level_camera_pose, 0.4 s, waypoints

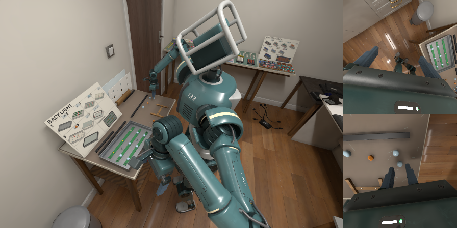R -110 838 1116, 0 100 0, 12 0 99, 30. L -37 498 229, -20 97 -12, -50 0 86, 110. Base. Camera 884, 4 69 72, 100 -5 0
R472710529500600500512500599030 L491625307480597488450500586110 B500500500

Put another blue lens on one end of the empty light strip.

R473718529500600501513499599030
